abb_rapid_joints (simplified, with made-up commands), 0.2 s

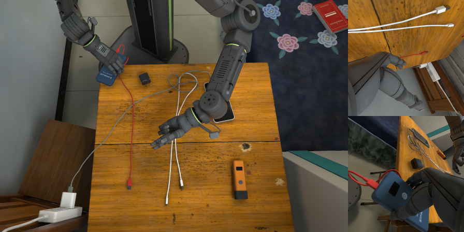R joints 8 9 -53 115 33 -80 -38, 270 99 668, 5 1 -100, -12 99 1, 63, tips 14 0 105, 16 76 106, 2 75 105, -11 76 102, -23 70 92. L joints -30 50 24 98 115 -43 123, 453 439 779, 91 -37 21, -9 30 95, 81, tips 13 9 104, 20 -89 104, 5 -89 105, -8 -34 55, -18 -33 50. Torso joints 604. Base. Camera 586 580 1551, -28 -18 -94, -54 84 0
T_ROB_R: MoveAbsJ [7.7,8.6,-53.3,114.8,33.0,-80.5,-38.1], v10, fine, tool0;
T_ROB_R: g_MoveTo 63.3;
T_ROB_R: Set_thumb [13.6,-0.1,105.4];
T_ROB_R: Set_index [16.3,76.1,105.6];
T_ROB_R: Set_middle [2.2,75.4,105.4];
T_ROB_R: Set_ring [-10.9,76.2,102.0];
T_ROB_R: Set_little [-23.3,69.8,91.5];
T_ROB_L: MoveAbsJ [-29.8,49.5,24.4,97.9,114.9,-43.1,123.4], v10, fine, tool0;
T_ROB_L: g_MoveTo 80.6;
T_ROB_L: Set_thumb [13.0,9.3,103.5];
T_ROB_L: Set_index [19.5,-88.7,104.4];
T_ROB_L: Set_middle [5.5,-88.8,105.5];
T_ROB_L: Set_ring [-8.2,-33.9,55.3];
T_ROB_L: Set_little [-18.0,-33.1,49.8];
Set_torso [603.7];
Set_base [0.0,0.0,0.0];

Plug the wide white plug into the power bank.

T_ROB_R: MoveAbsJ [7.7,8.5,-53.4,114.7,32.9,-80.6,-38.1], v10, fine, tool0;
T_ROB_R: g_MoveTo 48.0;
T_ROB_R: Set_thumb [14.9,45.8,98.3];
T_ROB_R: Set_index [16.7,49.4,102.6];
T_ROB_R: Set_middle [3.2,59.7,102.9];
T_ROB_R: Set_ring [-10.5,70.3,102.0];
T_ROB_R: Set_little [-23.2,70.3,91.5];
T_ROB_L: MoveAbsJ [-28.5,48.9,25.9,98.6,106.4,-46.5,128.9], v30, fine, tool0;
T_ROB_L: g_MoveTo 61.5;
T_ROB_L: Set_thumb [13.0,-6.7,104.5];
T_ROB_L: Set_index [19.5,-76.7,105.4];
T_ROB_L: Set_middle [5.5,-77.8,105.5];
T_ROB_L: Set_ring [-8.2,-34.0,54.8];
T_ROB_L: Set_little [-17.7,-33.2,49.4];
Set_base [0.1,0.0,0.0];
